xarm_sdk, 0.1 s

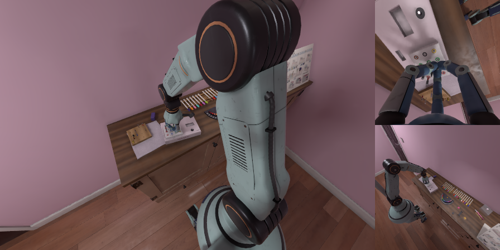R 423 14 93, 0 0 -100, -45 89 -1, 0, tips 0 -7 146, 7 4 146, -5 3 146. Base. Head -31 52. Camera 36 171 645, 53 -32 -78, -52 -85 0
arm.set_servo_cartesian([422.8, 13.8, 92.8, -179.7, 0.1, -153.4])
arm.set_gripper_position(0)
arm.move_thumb(0.0, -7.1, 145.9)
arm.move_index(6.8, 3.6, 145.9)
arm.move_middle(-5.4, 2.7, 146.1)
base.move(0.0, 0.0, 0.0)
head.move(-31.4, 51.5)

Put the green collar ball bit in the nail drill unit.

arm.set_servo_cartesian([423.7, 13.3, 87.8, -179.7, 0.2, -153.5])
arm.move_thumb(0.0, -0.4, 142.3)
arm.move_index(-3.0, -1.3, 140.2)
arm.move_middle(5.0, -2.7, 139.8)
base.move(-0.1, -0.1, 0.0)
